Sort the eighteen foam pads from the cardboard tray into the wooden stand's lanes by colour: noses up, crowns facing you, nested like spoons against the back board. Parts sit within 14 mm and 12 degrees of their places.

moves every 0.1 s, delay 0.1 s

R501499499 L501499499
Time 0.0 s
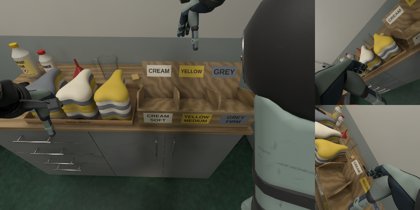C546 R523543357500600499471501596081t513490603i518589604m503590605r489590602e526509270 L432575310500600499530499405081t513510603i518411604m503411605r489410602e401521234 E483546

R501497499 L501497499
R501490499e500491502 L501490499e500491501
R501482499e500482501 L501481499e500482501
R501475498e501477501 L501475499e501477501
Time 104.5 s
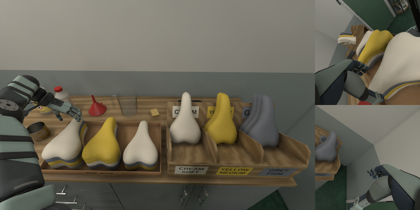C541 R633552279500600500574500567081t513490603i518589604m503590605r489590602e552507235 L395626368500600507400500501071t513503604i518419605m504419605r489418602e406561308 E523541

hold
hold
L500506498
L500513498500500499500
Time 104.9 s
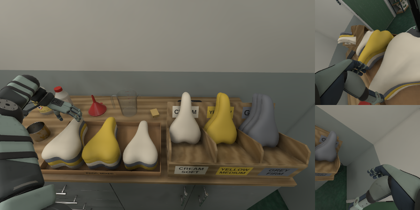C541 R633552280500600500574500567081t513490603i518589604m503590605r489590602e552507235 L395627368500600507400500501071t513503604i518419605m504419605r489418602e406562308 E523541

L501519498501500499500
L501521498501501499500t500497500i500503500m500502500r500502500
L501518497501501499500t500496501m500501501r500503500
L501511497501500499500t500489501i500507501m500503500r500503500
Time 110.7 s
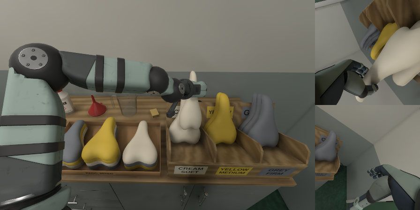C541 R633552279500600500574500567081t513490603i518589604m503590605r489590602e551507235 L535584369503550587400498504028t513481604i517440605m504440605r490441602e446532312 E523541

hold
hold
hold
L498506495
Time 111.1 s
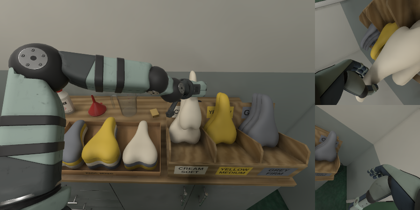C541 R633552279500600500574500567081t513490603i518589604m503590605r489590602e551507235 L535584369503550587400498504028t513481604i517440605m504440605r490441601e446532312 E523541

L498515491
L497526486499499501500
L496534483
L496538484e506514511
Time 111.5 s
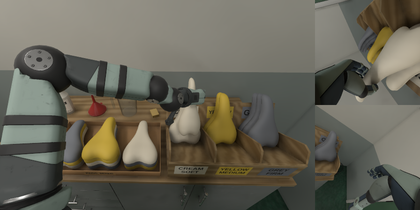C541 R633552279500600500574500567081t513490603i518589604m503590605r489590602e551507235 L534594364501551586400497503028t513481604i517440605m504440605r490441601e447534314 E523541

L497538488e506518513
L498529498499500500500e505516511
L499519507e504513508
L499511509e502510506
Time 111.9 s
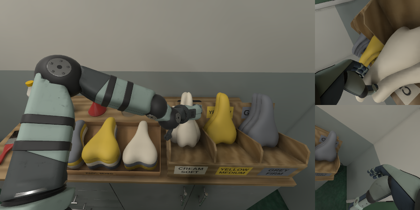C541 R633552279500600500574500567081t513490603i518589604m503590605r489590602e551507235 L533607362501551586400497503028t513481604i517440605m504440605r490442601e449539317 E523541

L499507507t501491498i500506499m500502499r500501500e501508504
L499503504t500497500i500502500m500501500e501505503
Lt500501500i500499500m500499500r500499500e501503501
hold
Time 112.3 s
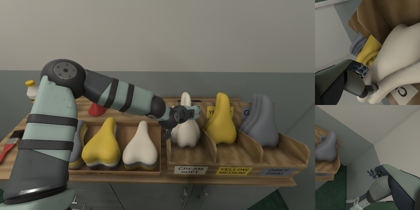C541 R633552279500600500574500567081t513490603i518589604m503590605r489590602e551507235 L533610365501552586400497503030t513482604i517439605m504440605r490442602e449542319 E523541

Li500499500m500499500r500498500
Lt499500500i500499500m500499500r500498500
Lt500502500i500497500m500497500r500496500
Lt499507500i500493500m500493500r500492500
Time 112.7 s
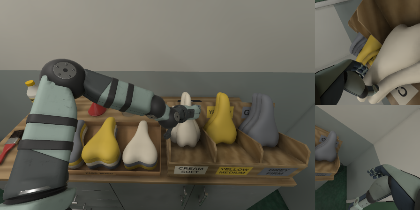C541 R633552279500600500574500567081t513490603i518589604m503590605r489590602e551507235 L533609365501552586400497503033t513483604i518437605m504439605r490439602e449542319 E523541

Lt499511500i500490500m500490500r500489500
Lt500512500i500489500m500489500r500488500
Lt500510500i500490500m500490500r500489500
Li500495500
